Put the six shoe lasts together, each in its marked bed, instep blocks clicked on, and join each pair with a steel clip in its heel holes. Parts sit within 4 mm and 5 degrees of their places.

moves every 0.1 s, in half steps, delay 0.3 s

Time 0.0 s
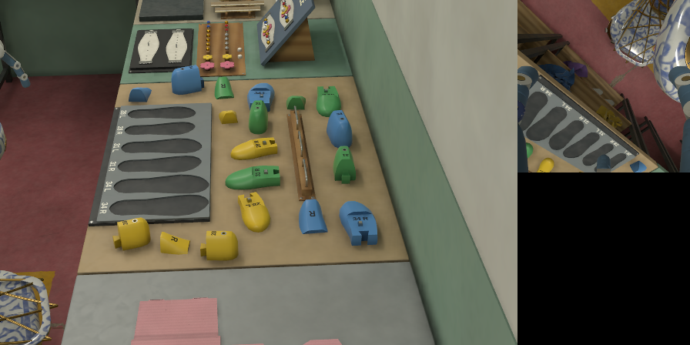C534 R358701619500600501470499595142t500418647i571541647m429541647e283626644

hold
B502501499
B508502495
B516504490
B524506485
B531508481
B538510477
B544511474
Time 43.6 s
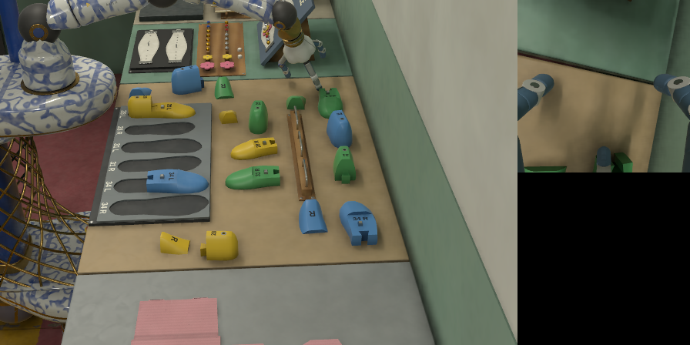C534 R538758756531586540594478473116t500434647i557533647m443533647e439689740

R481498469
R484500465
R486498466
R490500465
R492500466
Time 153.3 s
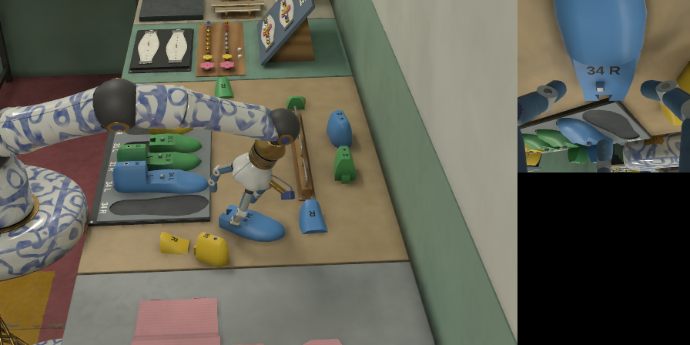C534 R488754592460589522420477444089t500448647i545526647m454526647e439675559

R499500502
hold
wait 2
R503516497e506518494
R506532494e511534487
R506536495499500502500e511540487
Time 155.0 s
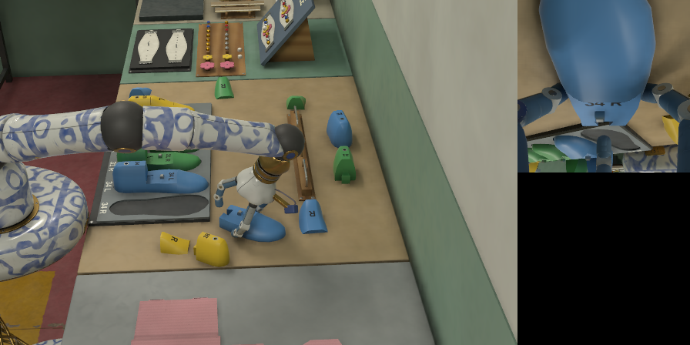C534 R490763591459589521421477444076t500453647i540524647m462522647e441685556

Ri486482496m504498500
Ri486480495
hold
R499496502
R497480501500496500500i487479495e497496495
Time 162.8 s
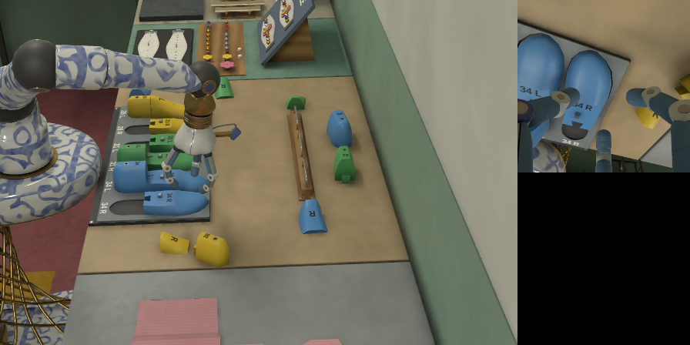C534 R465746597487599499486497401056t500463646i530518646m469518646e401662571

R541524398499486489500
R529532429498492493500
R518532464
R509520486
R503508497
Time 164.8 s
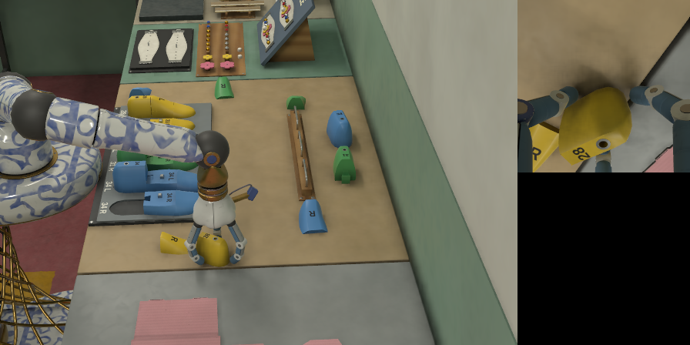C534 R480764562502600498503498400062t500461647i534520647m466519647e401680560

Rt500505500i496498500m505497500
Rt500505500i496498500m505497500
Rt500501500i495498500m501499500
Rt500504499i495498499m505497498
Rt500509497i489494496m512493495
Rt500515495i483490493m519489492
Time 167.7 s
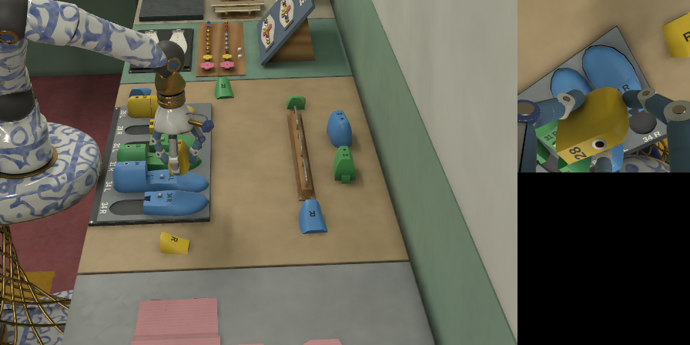C534 R455740614502600497410501457047t500468646i527515646m472516646e388640587

R445500619504572499500e512494529
R447500615504568499500e522498522
R446500617504566499500e532502525
R446498617502562501500e534502538
R444500617502560501500e536502551
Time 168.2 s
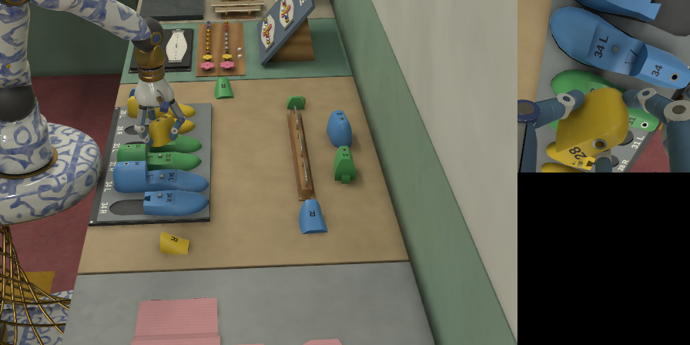C534 R441740644502600497402503520047t500468646i527515646m472516646e387631604

R443508618502556501500t500515495i486490495e543504562
R447518613502550501500e542506574
R455538597502540501500e546512580
R463556576503530499500e549520576
R478558550503518499500
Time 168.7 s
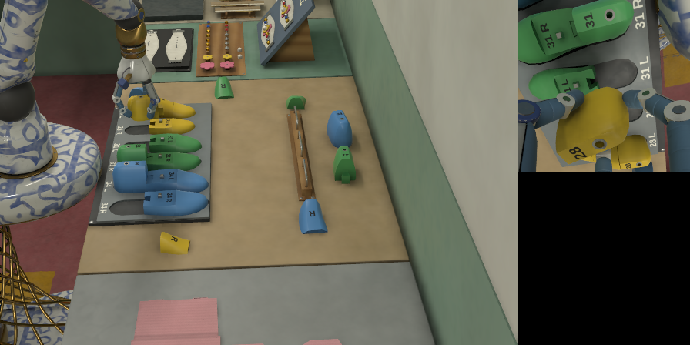C534 R427741674502600497428504569047t500468646i527515646m472516646e396631617

R491546522
R496524505
hold
R500500500
hold
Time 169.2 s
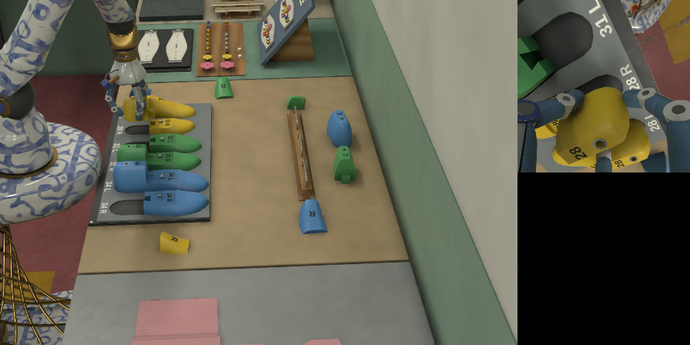C534 R420753691502600497446504584047t500468646i527515646m472516646e407636634

R500500500
R500506500504502501500i486490494m516486493
R500512500
R501512498503502503500
R500508500
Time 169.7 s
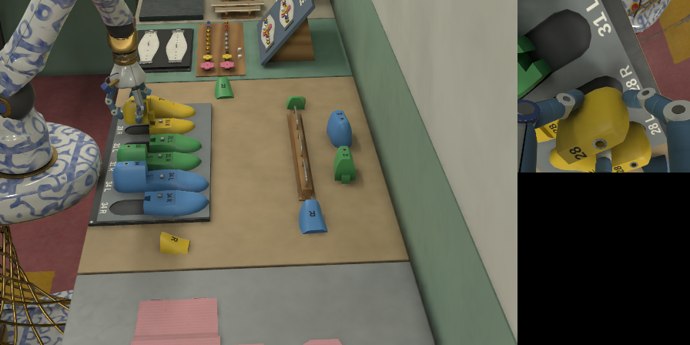C534 R420754691502600498446503584047t500468646i527515646m472516646e408636634

R500506500500500500500
R500506500
R500508500
R500510500
hold
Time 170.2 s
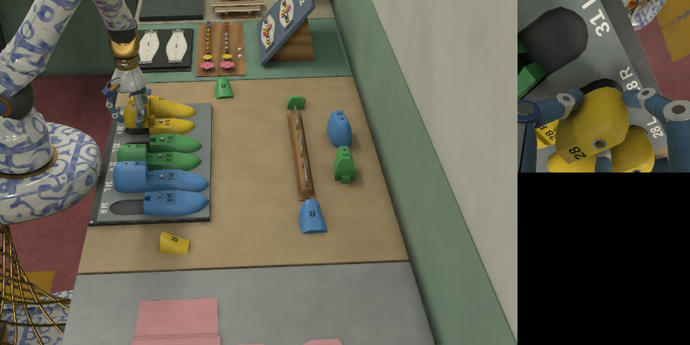C534 R420757691501600500447501585047t500468646i527515646m472516646e410637634

hold
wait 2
Ri487491495
R501502498
R501510498501498498500
R501514498
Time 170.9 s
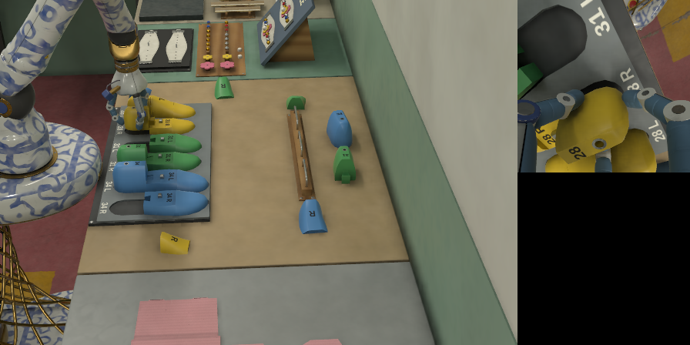C534 R420759691501600500447501585047t500468646i527515646m472516646e411638635

R498514499
R498510499
R500508500
R500506500
hold
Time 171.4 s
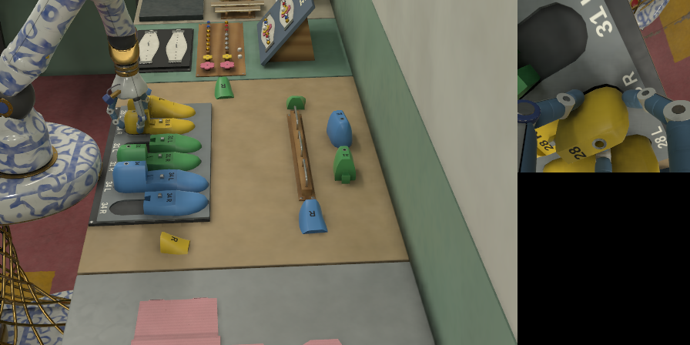C534 R420762691502600500446501584047t500468646i527515646m472516646e412639636

hold
Rt500511496i491493496m512490495
Rt500504499i497498499m504496499
Rt500499500i501500500m499500500
Rt500499500i501501500m499501500
Rt500499500i501501500m499501500
Rt500498500i502501500m498501500
Rt500495500i505503500m496502500
Rt500495500m496502500
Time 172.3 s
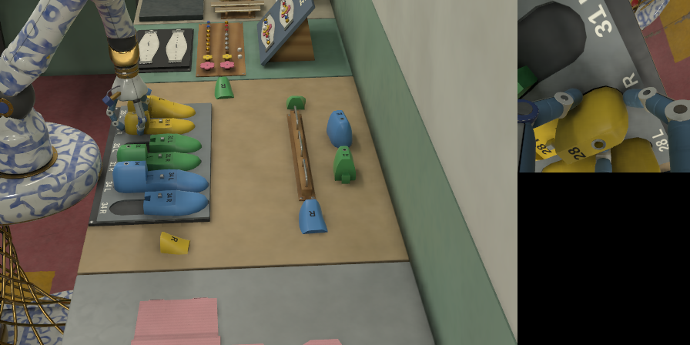C534 R420763691502600500446501584052t500465647i528516646m470517646e413639637

Rt500497500
Rm499501500
R500496500i501501501
R500478500
R500458500500496500500t500497500i503502500m498502500
R500442500500476500500t500496500i504502500m496502500
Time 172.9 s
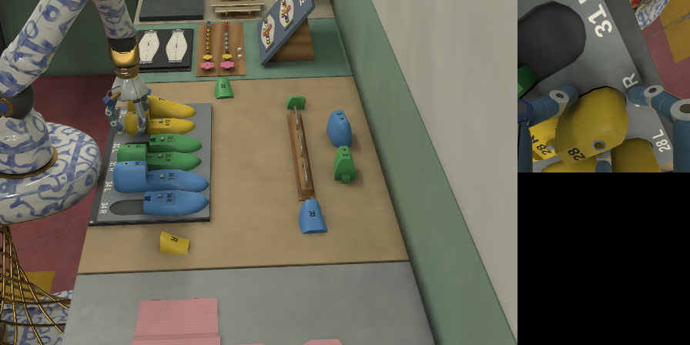C534 R420763691502600500446501584062t500461647i533519646m466519647e413639637

R501434503500450500500
R499438508500430500500e497498457
R499446516497420501500i501501500e515512465
R500458527497416501500e532522479
R499468535499414502500
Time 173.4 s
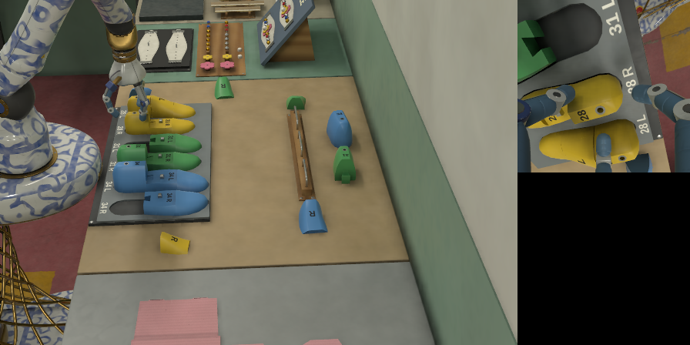C534 R420750691502600500428502569069t500457647i537521647m463521647e407635631

R496482539500414500500
R497490541500414500500
R497496541500416500500
R497500541500416500500
R496500539500414500500e547546523
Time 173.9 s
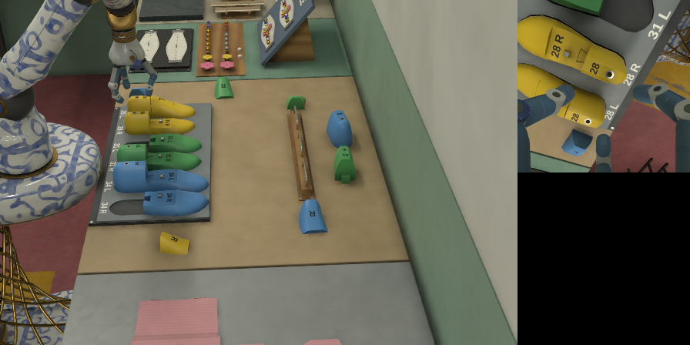C534 R419742699502600500400502500070t500457647i538522647m462521647e415641626

R496500539500416500500e543546522
R497500537500416500500e538544525
R496502539500414500500
R496502539502414501500
R497500537503414499500
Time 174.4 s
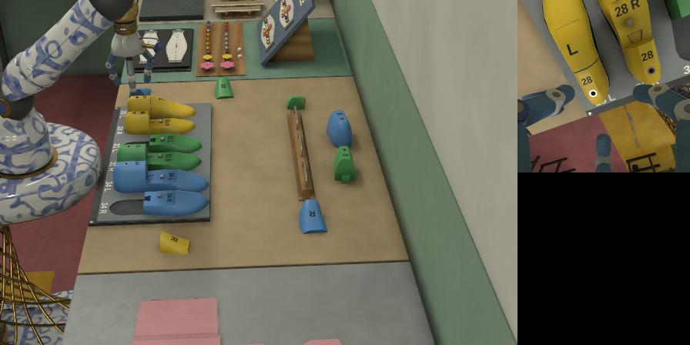C534 R418741709501600500428501431070t500457647i538522647m462521647e427652632

R497500535501416498500
R497500537501416498500e521542534
R498502539500414500500
R497500537500414500500
R496500539500416500500
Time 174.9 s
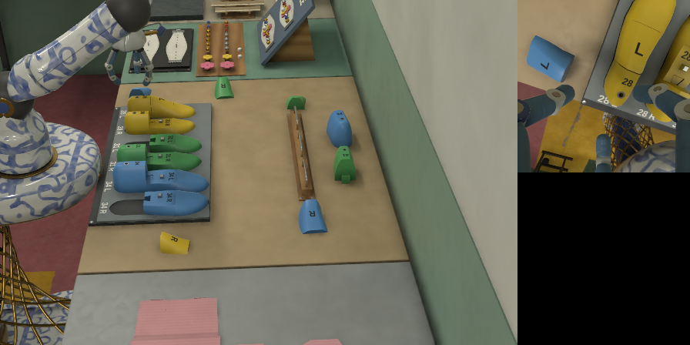C534 R418741719501600501497501400071t500457647i538522647m462521647e434662640

R496500539503416499500
R498502539503414499500e509538537
R496502539501414498500
R495504542500414500500
R497508543500416500500
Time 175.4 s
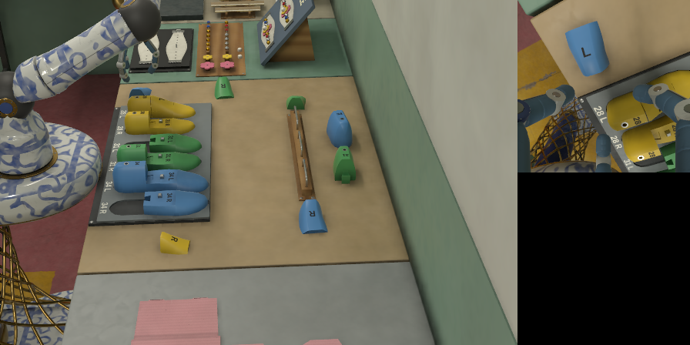C534 R417741729501600502568501426071t500457647i538522647m462521647e437672650

R498518539503416499500
R497528537503416499500e500538534
R497540529503416499500e504546528
R498550520501420498500e504544520
R499552508501442498500e505536510
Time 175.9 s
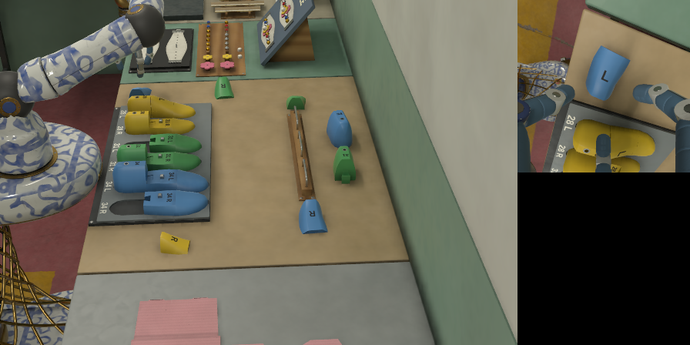C534 R416744740500600502600500495071t500457647i538522647m462521647e438680660

R497546501500466500500
R500526500502488501500
hold
R500500500
R498500499500500500500
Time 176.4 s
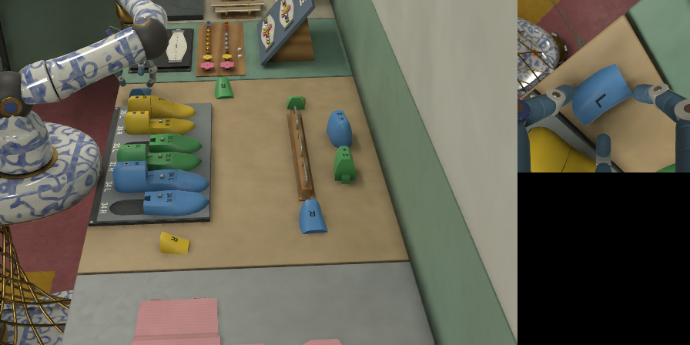C534 R416756744500600502589499545071t500457647i538522647m462521647e439690665

R500502500
R500518500501500498500
R497534501
R497542501503498499500
R500536500
R500522500
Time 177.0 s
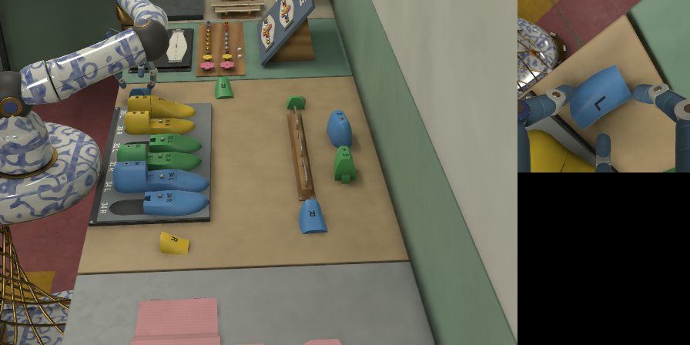C534 R416758744501600503589498545071t500457647i538522647m462521647e439692665

hold
hold
Rt500503500i498499500m503499500
Rt500505500i496498500m504498500
Rt500505500m504498500
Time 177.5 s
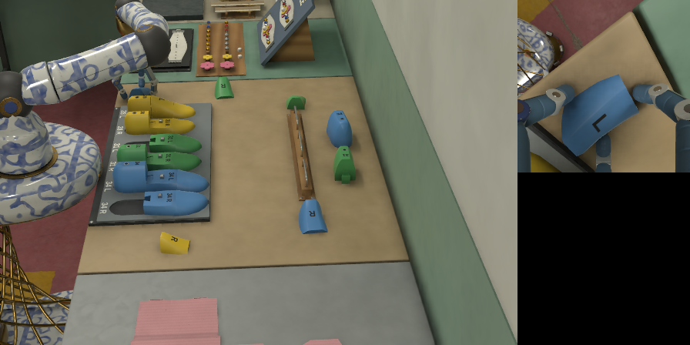C534 R416765744501600504589497546071t500457647i538522647m462521647e439695665

Rt500505500i496497500m504498500
Rt500505500i496497500m504498500
Rt500502500i496497500m501500500
Rt500503499i496498499m504498499
Rt500506498i492496498m508495498
Rt500509497i489494496m512492496
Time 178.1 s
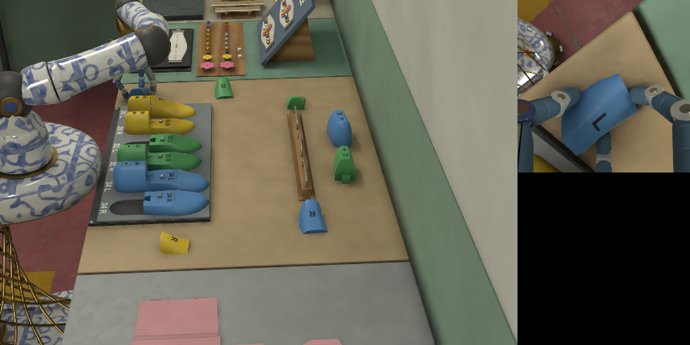C534 R416765744501600504589497546060t500463647i534519647m467520647e439695665

hold
Rt500508498i491495498m510493497
Rt500505499i498499500m506495499
hold
R501498498498502499500
R500482500
R500458500500504500500
R500426500500512500500i496498499m505493498e495468496
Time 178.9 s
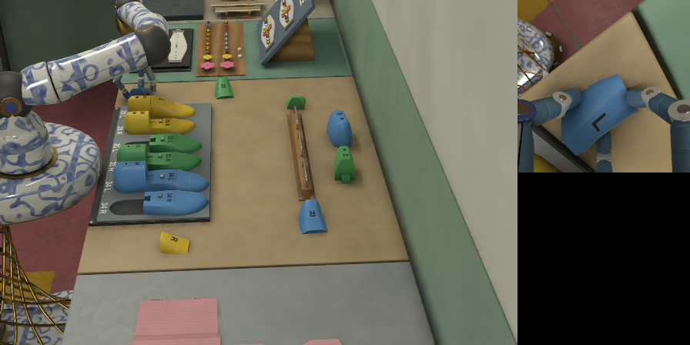C534 R416765744501600504589497546056t500464646i530517645m468519646e440695665

R501402496500522500500t500508499i494497499m507491498e492454491
R508396473500528500500t500509498i494496499m508490497e497444470
R516404444500532500500t500510498i494496499m510490497e506444443
R526436412502536501500t500510497m511489496e518458411
R533472389502538501500e521472387
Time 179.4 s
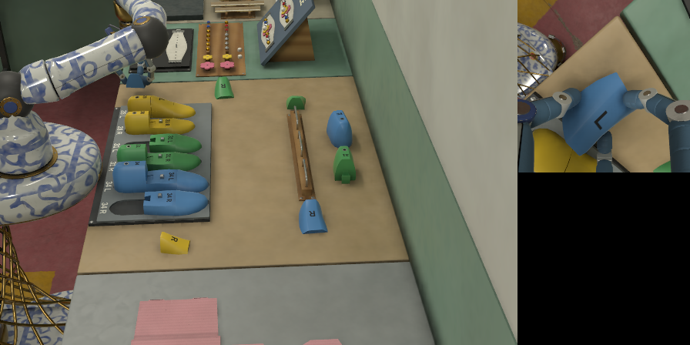C534 R416751744502600504593497538053t500464646i526515645m469519646e438688664

R534494379500540500500t500511497i499500500m511488496e519482376
R536498373500542500500e510488371
R536498375500544500500
R536500375499546502500
R535498377499546502500t500510497m510487496e477494373
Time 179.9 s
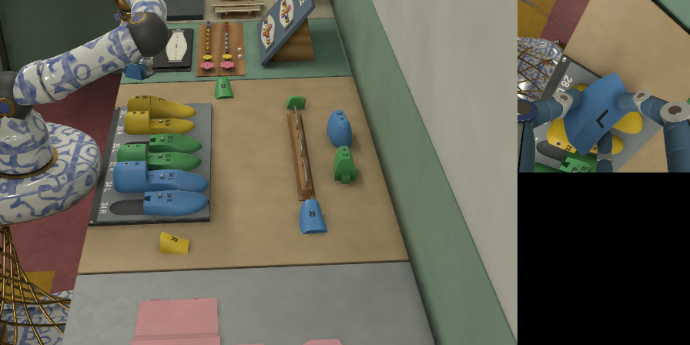C534 R422738721503600505600496506048t500465646i522512644m469519646e442678640

R536498375500544500500e467500372
R536500375500544500500e456502373
R536500375500544500500e445504377
R536500375498544499500e436508383
R536500373498542499500i500501500m509487496e428510389
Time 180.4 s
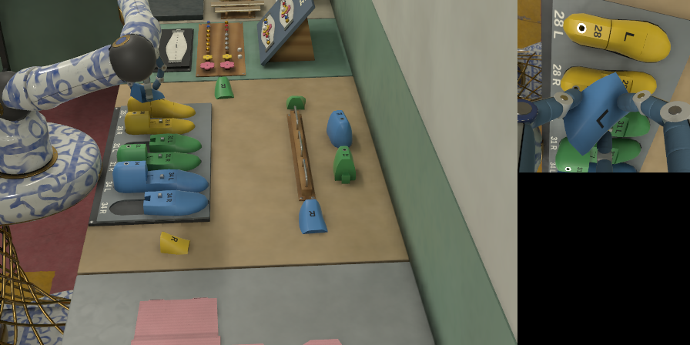C534 R431737689505600505594497467048t500465646i522513644m469519646e438676605

R535500377500540500500e423514400
R535500377500538500500e418516409
R536502375498536499500e415520416
R534508381498532499500e421522433
R527534402498528499500e439534447
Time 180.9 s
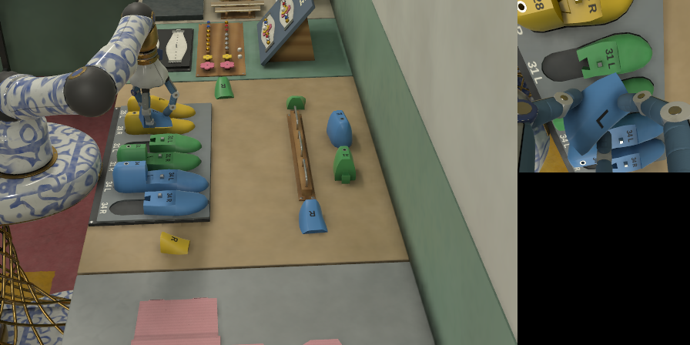C534 R440737657507600503575497434048t500465646i522513644m468519646e420678575

R521560429498520499500e461536464
R512564462498512499500i498498499m510488496e481532479
R504550487
R501528498i500499500
hold
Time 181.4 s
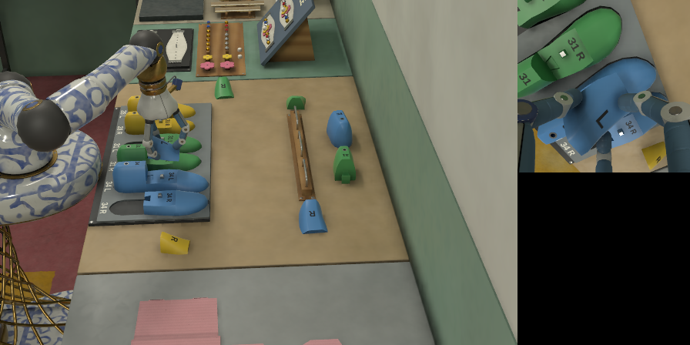C534 R447744629508600501555497416049t500465646i522513644m468519646e402686559

hold
hold
hold
R494502500500498494500i500501500m510487496
R490504499500498485500
R486504498500498481500
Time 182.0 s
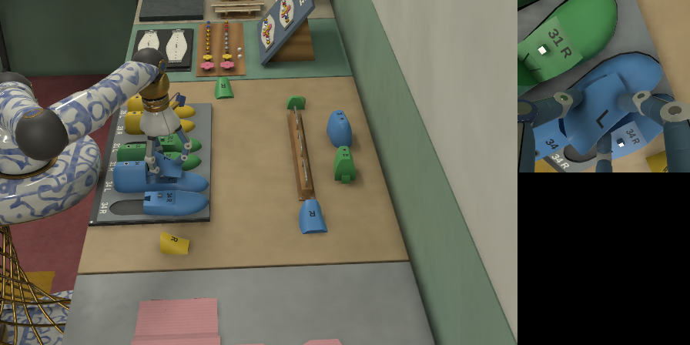C534 R448751628508600500553496415048t500465646i521513644m468519646e402689558

R486504498500496481500
R488504498499496485500
R492504499499498489500
R494506500
R494508500
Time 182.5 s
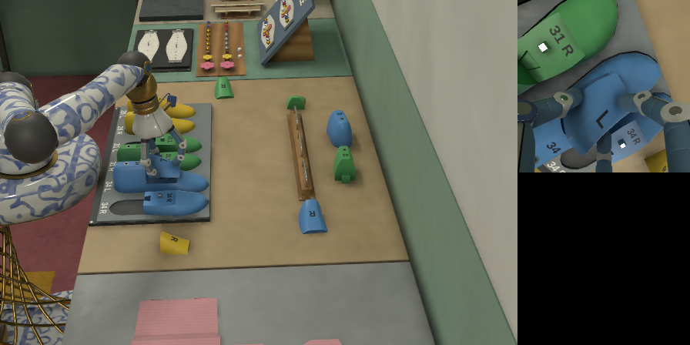C534 R446752627520598500554490416048t500465646i521513644m468519647e396689555

R496510499i498498499m511488496
R498512499
R500512500
R500512500i501501500m510487496
R500508500e503508499
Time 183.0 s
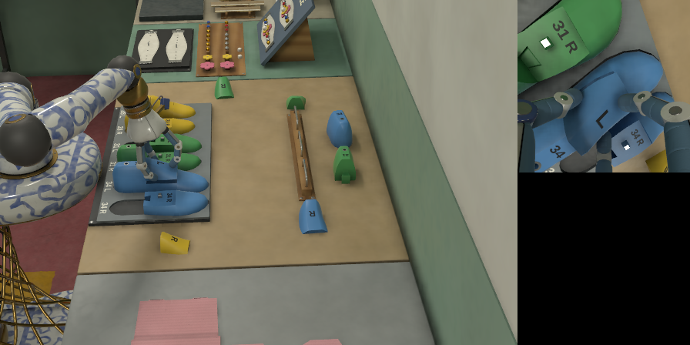C534 R444754627524597500554487417048t500465646i521513644m468519647e394690554

Re503510499
hold
Rt500510498i498498500m510488496
Rt500507499i499499500m508492498
Rt500502500m503497500
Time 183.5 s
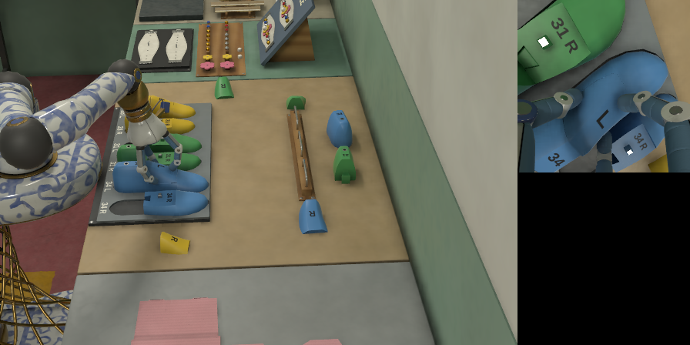C534 R444756627524597500554487417048t500465646i521513644m469519646e395691554

R500504500t500499500i501501500m499500500
hold
Rt500498500i502502500m498500500
Rt500498500i503502500m497500500
Rt500494500i508505501m494502500
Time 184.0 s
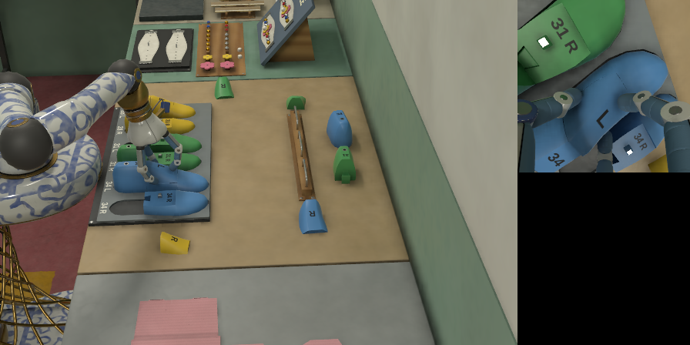C534 R444756627524597500554487417049t500464647i521513644m468520647e395692554

Rt500493500i512506502m493502500
Ri511506502
Rt500498500m499500500
R500498500i504502501m501499500
R500488500500500506500t500501500m502499500
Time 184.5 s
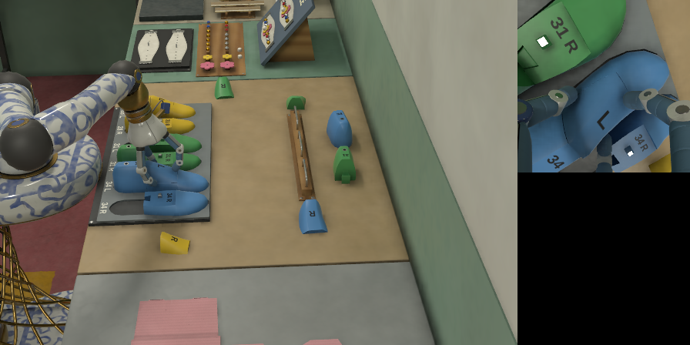C534 R444756627524597500554487417063t500458647i529517645m463522647e395692554

R502478501500500515500
R504474499497502535500i501500500
R504476499496504553500t500503500i498498500m502499500e562482535
R506478502496502558500t500505500i496497500m504497500e571492541
R506482502496502551500t500505500e563498539
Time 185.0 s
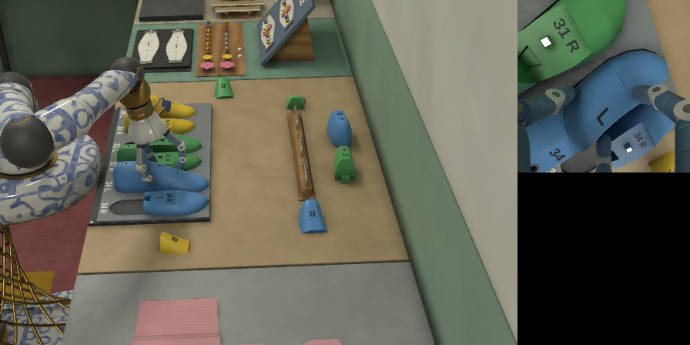C534 R444754627520598500555489417070t500457647i536521646m462522647e396690554

R504488501498502533500t500505500i496498500m504497500e540498527
R502496501t500505500i496498500m504498500
Rt500505500i496498500m505498500
Rt500505500i496498500m505498500
Rt500505500i496498500m504498500
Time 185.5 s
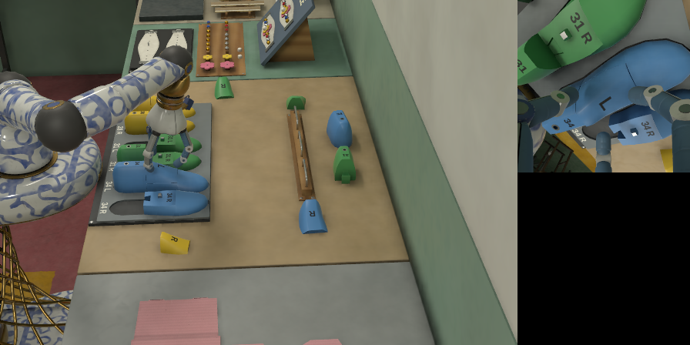C534 R445749627478597498552510416061t500462647i533519647m466519647e410688563

Rt500505500i496498500m504497500
Rt500505500i496498500m504497500
Rt500505500i496498500m504497500
Rt500505500i496498500m504498500
Rt500505500i496498500m504498500
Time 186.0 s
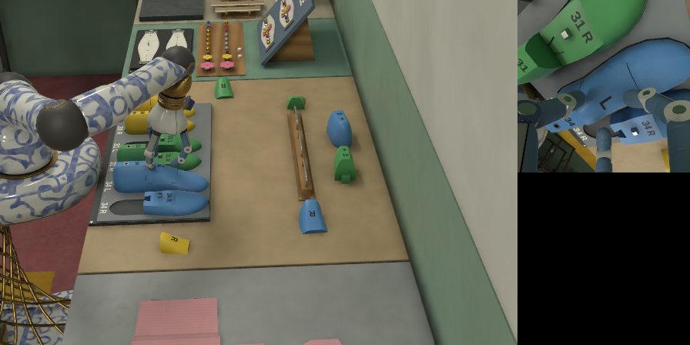C534 R444749627477597498552511415046t500470647i527516646m472516647e410688563

Rt500505500i496498500m504498500
Rt500505500i496497500m504498500
Rt500505500i496497500m504498500
Rt500505500i496497500m504498500
Rt500505500i496498500m504497500
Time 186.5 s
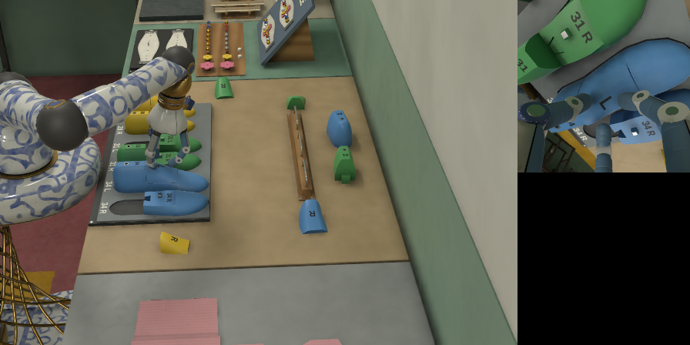C534 R444749627477597498552510415033t500478647i522513646m478513647e410688563

Rt500505500i496498500m504497500
Rt500505500i496498500m504497500
R500500500t500505500i496498500m505498500
R500502500t500505500i496498500m505498500
Rt500505500i496497500m505498500
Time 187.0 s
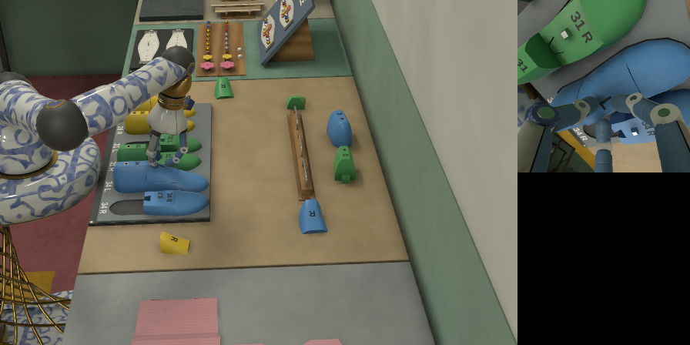C534 R444749627477597498552510415019t500485647i516509647m483509647e410688563

Rt500506500i496497500m505497500
R500500500i495497500m505497500
R500502500i495498500m505497500
R500504500i495497499m505497499
R500514500t500503498i497498498m503498498
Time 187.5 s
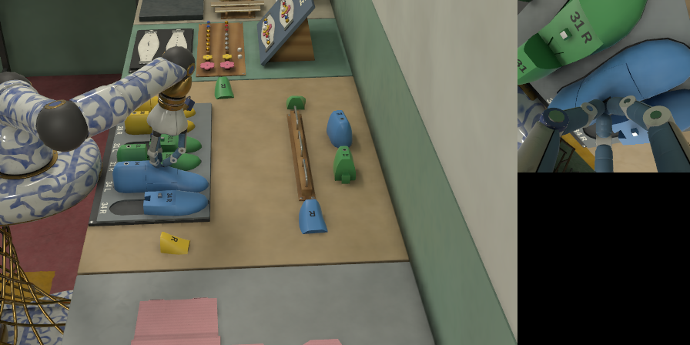C534 R444749627477597498552510415004t500493647i511506647m490506647e410688563

R500526500t500506497i494497496m506496496
R498532499t500521487i475486481m525485481
R496538499t500533472i461477457m539477458
R497536497t500539462i456473440m543473441
hold
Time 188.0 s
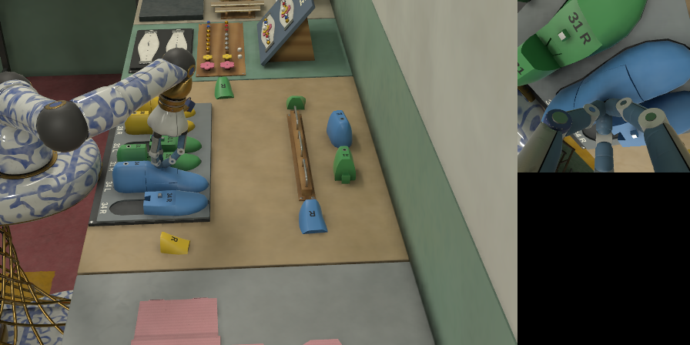C534 R445750627477597498552511416000t500495646i508505647m493505646e411688563

Rt500538464m542473443
Ri458473442m542473444
hold
R497524495
R497514495
R497504495
R497494495t500537465i458474443m542473445
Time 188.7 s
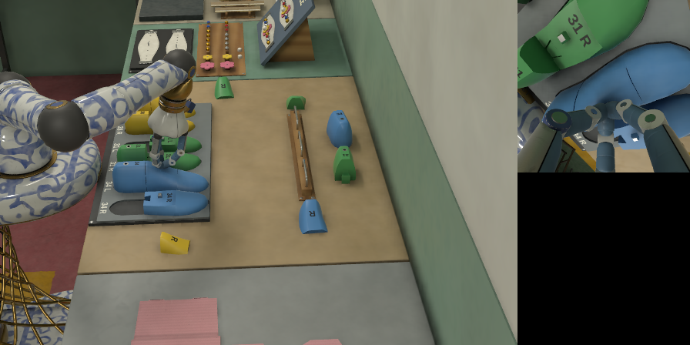C534 R445751628477597498552511416000t500498644i505505646m495506644e411689564

R499476496501498498500t500520484i470481469m528480471e496494499
R506460500503498497500t500488501i501499496m497498497
R522454503506496494500t500451505i541522503m458521504
R537458503509496492500t500446503i549528501m450528502
R549468505511494491500t500453500
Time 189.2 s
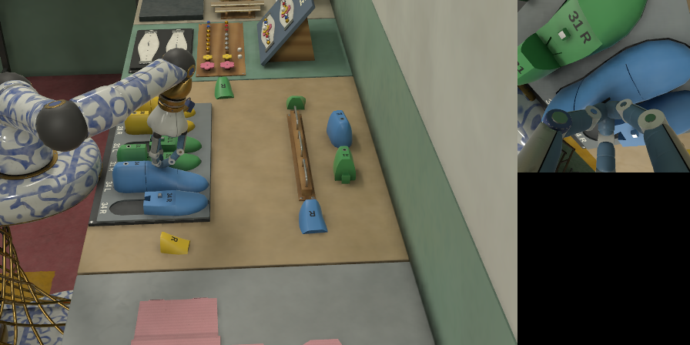C534 R444749627477597498553511416000t500498644i505505646m496506645e410688563

R556478507512494489500i523513497
R561486507512494487500e517516507
R561494507513494485500
R563498507513492485500
R561500507513492485500
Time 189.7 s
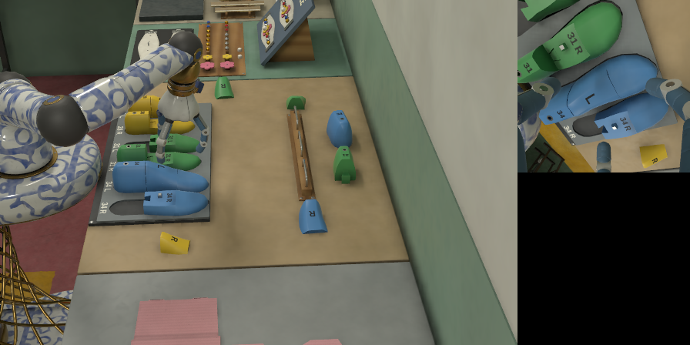C534 R455739628485599505557513419105t500439647i552530647m448530647e411686564

R561500507514492483500
R561500507514492481500
R563500507514492481500e513528504
R563502507514492481500e513532504
R563504507515492480500
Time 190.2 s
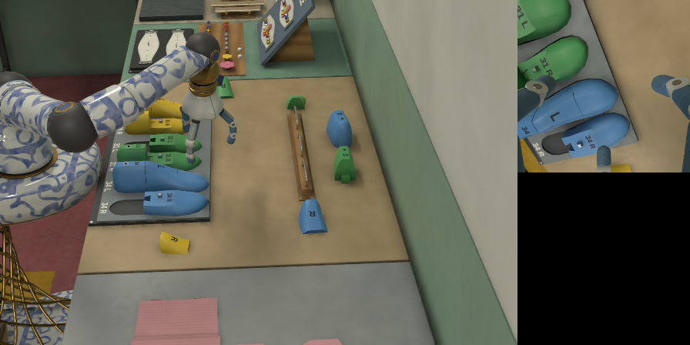C534 R471738630496599517564515425111t500436647i555532646m445532646e415691566

R560502509513492479500
R563502507513494479500
R563502507515494480500
R563502507515492480500
R560502509513492479500
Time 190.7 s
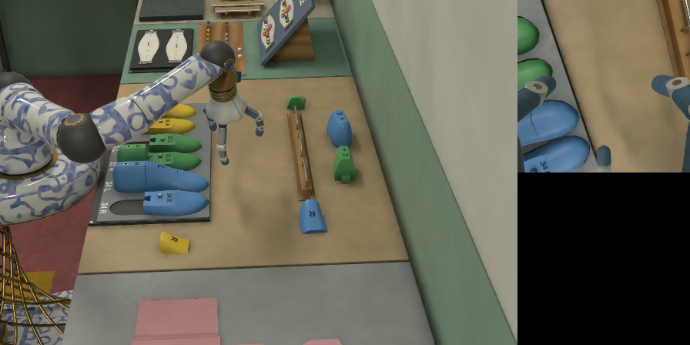C534 R488738633510595529572513432111t500436647i555532646m445532646e418698567

R561502507513492479500
R561502507513494479500
R563502507511494478500e515534513
R562502509511494478500
R562502509511494478500
